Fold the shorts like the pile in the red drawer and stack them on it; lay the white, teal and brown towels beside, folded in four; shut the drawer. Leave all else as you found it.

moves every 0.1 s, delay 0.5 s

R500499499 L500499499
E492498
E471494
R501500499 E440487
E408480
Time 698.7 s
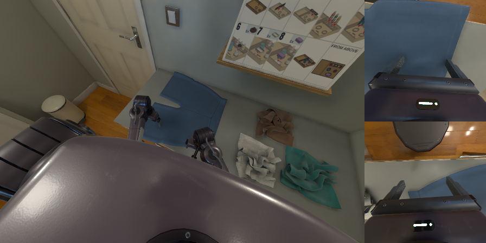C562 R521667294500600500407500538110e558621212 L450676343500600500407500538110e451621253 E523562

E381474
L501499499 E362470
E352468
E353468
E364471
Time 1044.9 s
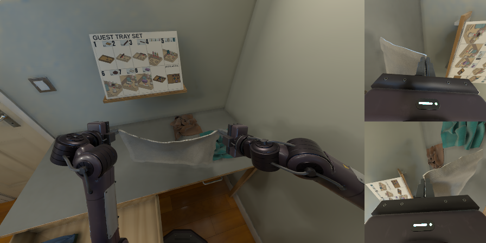C543 R541597340473548583501586450003e627575244 L427597340500557582500418557003e449626244 E500543

B476505522
B461507534
R496496492501501500500 B451508543
B445508548
B445508548
B450508544
B460507536
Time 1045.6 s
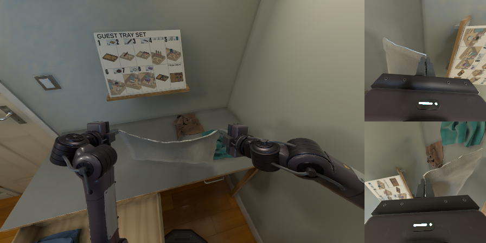C543 R540597339472549583500586449003e626574242 L427597339500558582500418558003e447626241 E500543

B473504526
B488502513
hold
hold
R500500501500499500500
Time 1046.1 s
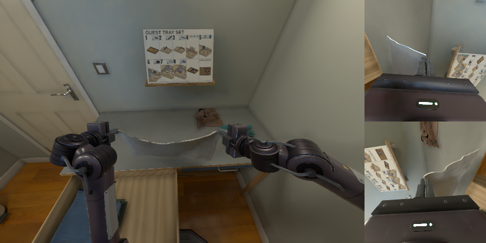C543 R541596340473548584500587450003e627576246 L427596340500557582500418557003e450626245 E500543

hold
hold
hold
hold
hold
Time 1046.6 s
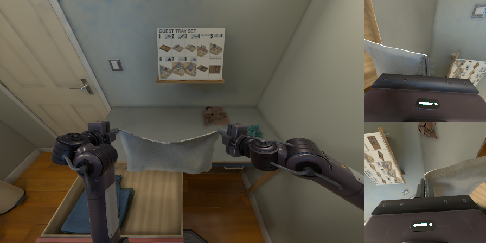C543 R540597340473548583500586450003e626576245 L427597340500557582500418557003e449626244 E500543

hold
hold
hold
hold
hold
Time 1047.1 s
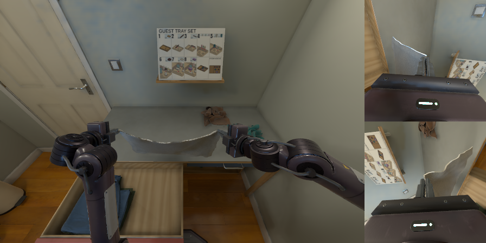C543 R540596340472548583500587450003e627575245 L427597340500557582500418557003e449626244 E500543

hold
hold
hold
hold
hold
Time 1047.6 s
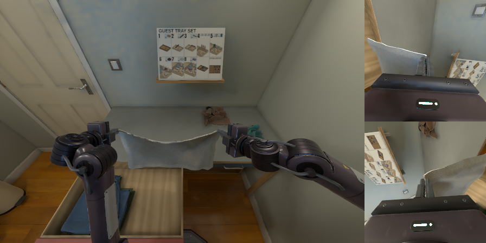C543 R540597340472548583500587450003e627575244 L427597340500557582500418557003e449626244 E500543

hold
hold
hold
hold
hold
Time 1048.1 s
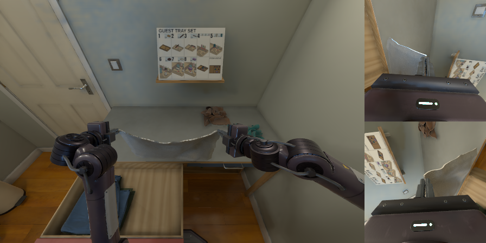C543 R540597340472548583500587450003e627575244 L427597340500557582500418557003e449626244 E500543

hold
hold
hold
hold
hold
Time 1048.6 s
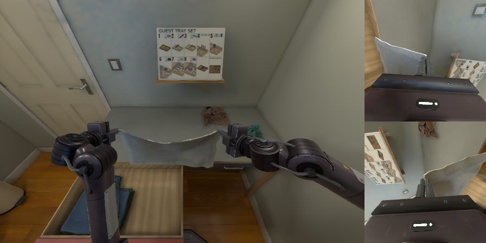C543 R540597340472548583500587450003e627575244 L427597340500557582500418557003e449626244 E500543

hold
hold
hold
hold
hold
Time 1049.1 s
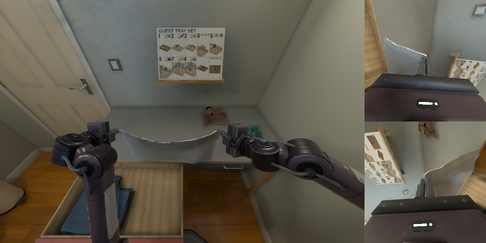C543 R540597340472548583500587450003e627575244 L427597340500557582500418557003e449626244 E500543

hold
hold
hold
hold
hold
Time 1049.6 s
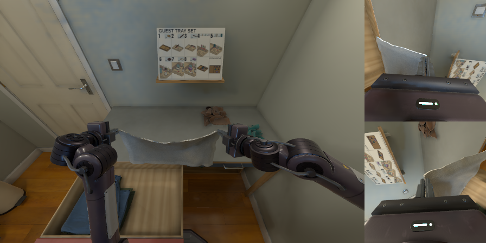C543 R540597340472548583500587450003e627575244 L427597340500557582500418557003e449626244 E500543

hold
hold
hold
hold
hold
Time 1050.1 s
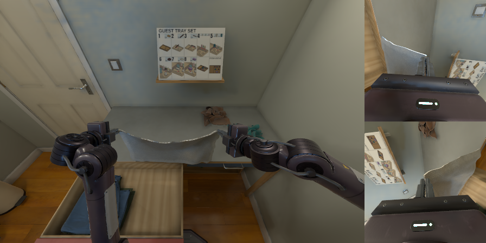C543 R540597340472548583500587450003e627575244 L427597340500557582500418557003e449626244 E500543

hold
hold
hold
hold
hold
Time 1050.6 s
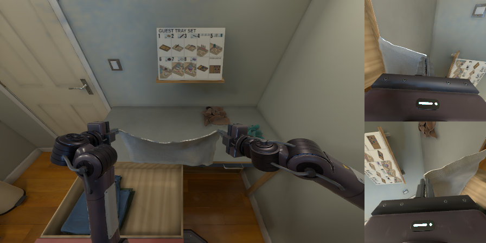C543 R540597340472548583500587450003e627575244 L427597340500557582500418557003e449626244 E500543

hold
hold
hold
hold
hold
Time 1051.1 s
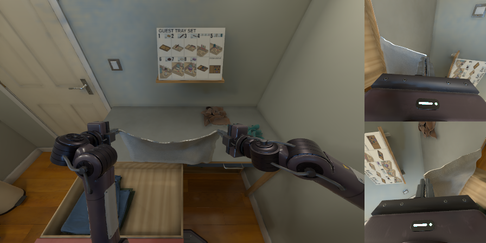C543 R540597340472548583500587450003e627575244 L427597340500557582500418557003e449626244 E500543

hold
hold
hold
hold
hold
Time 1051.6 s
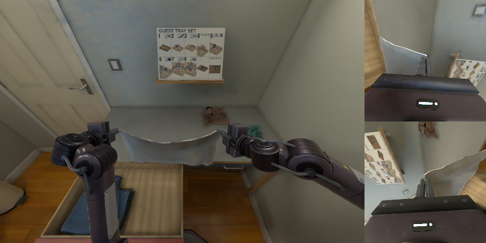C543 R540597340472548583500587450003e627575244 L427597340500557582500418557003e449626244 E500543

hold
hold
hold
hold
hold
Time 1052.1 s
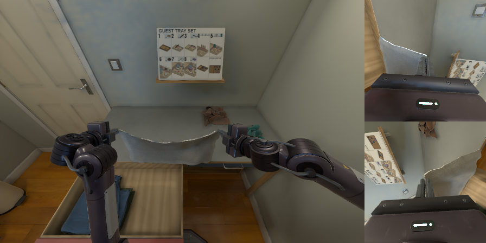C543 R540597340472548583500587450003e627575244 L427597340500557582500418557003e449626244 E500543

hold
hold
hold
hold
hold
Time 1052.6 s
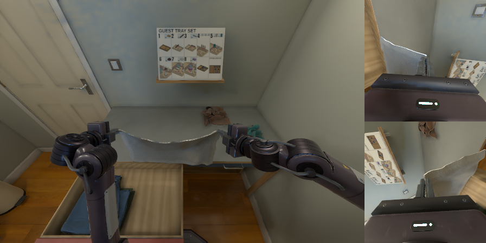C543 R540597340472548583500587450003e627575244 L427597340500557582500418557003e449626244 E500543

hold
hold
R500503497498502499500 L498503497499497502500
R501507495495503498500 L497506494498494504500
R500507494494503497500 L497507493497494504500
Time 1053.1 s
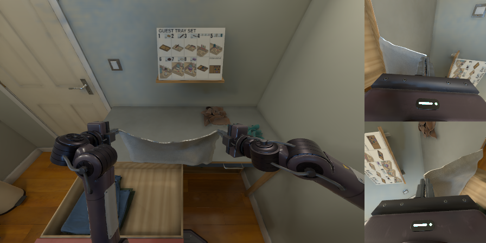C543 R540597340472548583500587450003e627575244 L427597340500557582500418557003e449626244 E500543

R500507494494504497500 L497507494497494504500
R501508495494504497500 L498507494497494504500
R502508495494504497500 L498507494498494504500
R502508495495504498500 L499507494497494504500
R502509495495503498500e490503519 L499508493497494504500
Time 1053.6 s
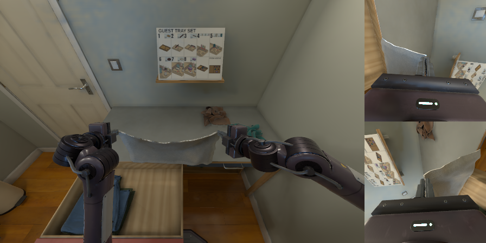C543 R541598339475552582500585447003e625578246 L427598339494558581500419559003e439626240 E500543

R502512496496503497500e497498513 L497513494498496503500
R501516498e499499500 L498517496498499500500
R501514498499501499500e501502495 L500514498
R502507498 L501505498
L500500499
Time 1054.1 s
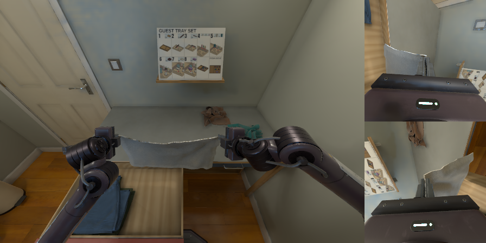C543 R542603336483561577500579438003e620584257 L426603336480562576500422563003e401613236 E500543

hold
hold
hold
hold
hold
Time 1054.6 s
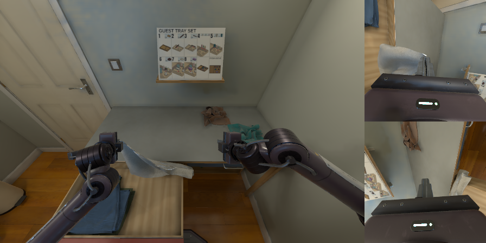C543 R542609336488565575500576435000e619584259 L425609335476563574500424565003e397610233 E500543

hold
hold
hold
hold
hold
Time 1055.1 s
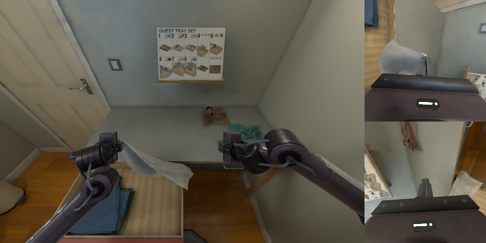C543 R542610336488565575500576435000e619584259 L425609335476563574500424565003e397610233 E500543

hold
hold
hold
hold
hold
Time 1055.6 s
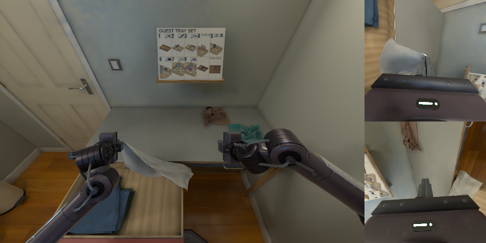C543 R542609336488565575500576435000e619584259 L425609335476563574500424565003e397610233 E500543

hold
hold
hold
hold
hold
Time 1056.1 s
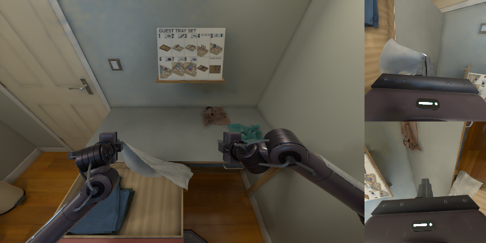C543 R542609336488565575500576435000e619584259 L425609335476563574500424565003e397610233 E500543

hold
hold
hold
hold
hold
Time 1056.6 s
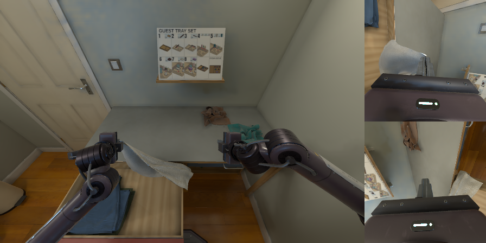C543 R542609336488565575500576435000e619584259 L425609335476563574500424565003e397610233 E500543

hold
hold
hold
hold
hold
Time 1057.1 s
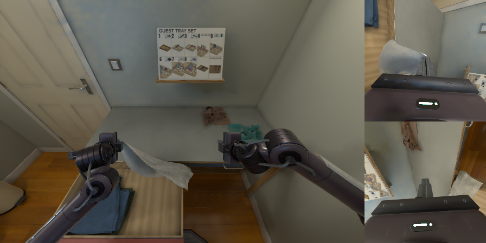C543 R542609336488565575500576435000e619584259 L425609335476563574500424565003e397610233 E500543

R498508495501499500510
R496517492503498500508e510499471
R496520490504498499500e512496466
R496519490504498499513e512488471
R495518490503497500500e510485479
R496519491503497500500
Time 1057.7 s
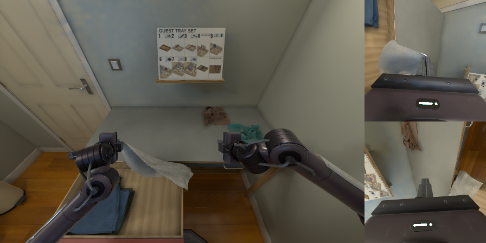C543 R542609336488565575500576435000e619584259 L425609335476563574500424565003e397610233 E500543

R496519491504498500500
R496521490505498499514
R495526488505497499500e491523488
R495531487506497499506e488528485
R494534485507497499500
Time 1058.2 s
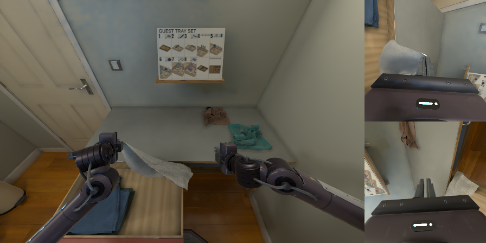C543 R540620331485561578504579439006e625580244 L425609335476563574500424565003e397610233 E500543

R493535484507496499507
R492536484506496499500
R491535485506496499503
R487532485505494500500
R483530486504492501500
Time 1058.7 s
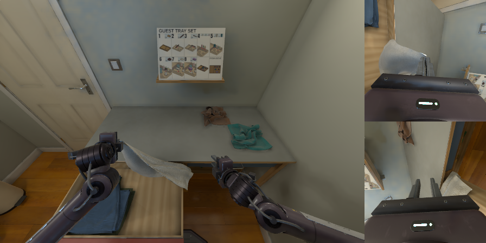C543 R537635325481555581508583445026e623587238 L425609335476563574500424565003e397610233 E500543

R482530487504492502500
R483530487504492502505
R483529487504492502500
R483529487504492502500
R483529487504492502500
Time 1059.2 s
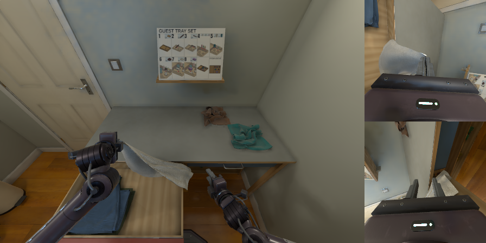C543 R532654317474546585513589456036e616598232 L425609335476563574500424565003e397610234 E500543

R482529486504492502505
R482529486504492502500
R485525488504493501500
R492514493502496501500
hold
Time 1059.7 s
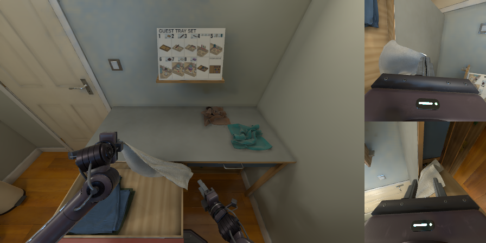C543 R522671310459538583516593466041e609605231 L425609335476563574500424565003e397610234 E500543

hold
hold
hold
R501500500
R501500501
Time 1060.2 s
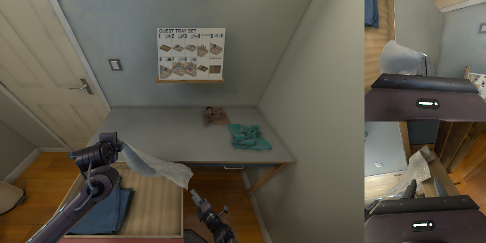C543 R514685304448530580517595475046e601612230 L425609335476563574500424565003e397610234 E500543

hold
hold
hold
R500500500
R499501502
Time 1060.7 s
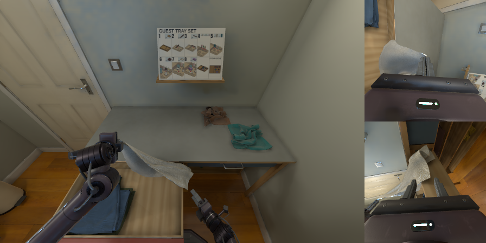C543 R514685305448531580517595474046e601612231 L425609335476563574500424565003e397610234 E500543

R497502504
R497502504
R497502503
R497502503
R498502503500499499500
R498502503
R497502503500500500500
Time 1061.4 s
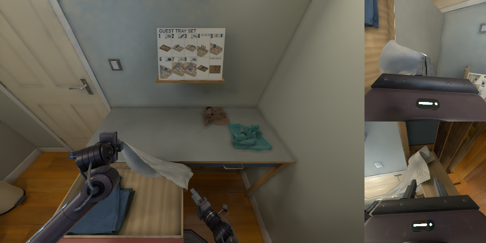C543 R514686306448531580517595474046e600613231 L425609335476563574500424565003e397610234 E500543

R497502503
R497502503
R497501503
R498501503
R498501504
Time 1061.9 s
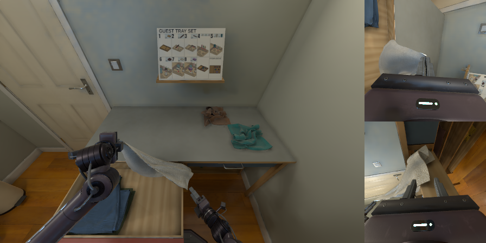C543 R512687308447531579518595474046e599614233 L425609335476563574500424565003e397610234 E500543

R497501504
R497501504
R497501504
R497501504
R498501503
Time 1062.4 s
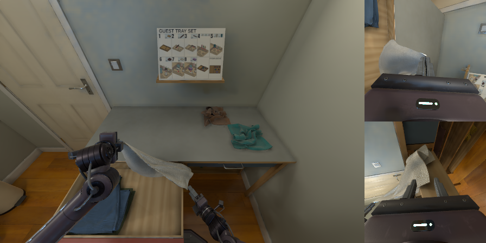C543 R510689310448531579517595474046e597615233 L425609335476563574500424565003e397610234 E500543

R498501503
R497501504
R497501504
R498501504
R498501504
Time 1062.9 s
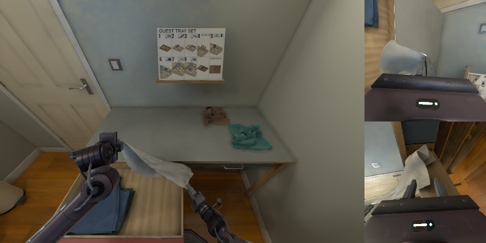C543 R509690313448531579517595474046e595617235 L425609335476563574500424565003e397610234 E500543

R497501504
R497500503
R498500502
hold
hold
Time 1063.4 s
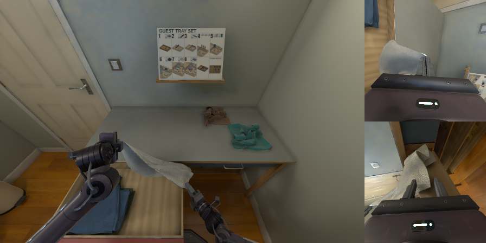C543 R507691316448531579517595474046e593618236 L425609335476563574500424565003e397610234 E500543

hold
hold
hold
hold
hold
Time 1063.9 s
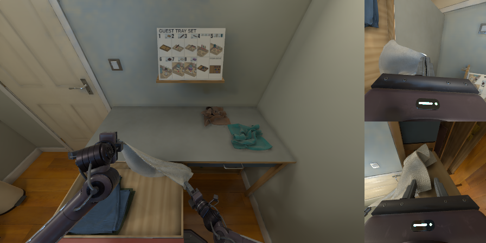C543 R506691317448531579517595474046e591618237 L425609335476563574500424565003e397610234 E500543

R500500499500500500460
R500500499500500500460
R500499499500500500460
hold
R501500499500500500460
R501500499500500500490
R500499499500500500493
R500499499500500500495
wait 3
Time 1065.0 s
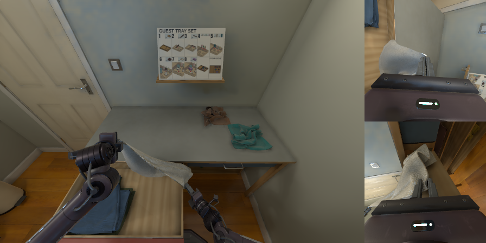C543 R506691317448531579517595474008e591618237 L425609335476563574500424565003e397610234 E500543

hold
hold
hold
hold
hold
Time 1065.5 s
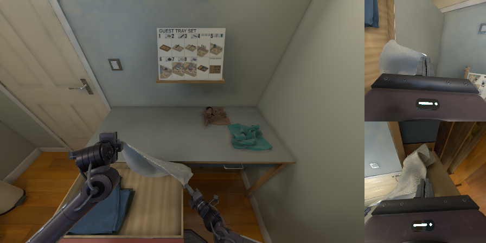C543 R506691317448531579517595474003e592618237 L425609335476563574500424565003e397610234 E500543

hold
hold
hold
hold
hold
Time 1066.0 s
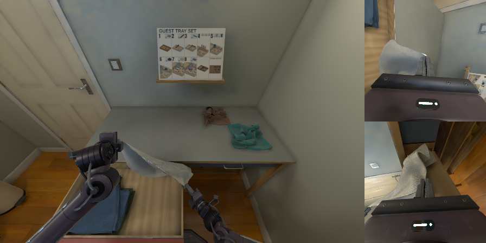C543 R506691317448531579517595474003e592618237 L425609335476563574500424565003e397610234 E500543

hold
hold
hold
hold
hold
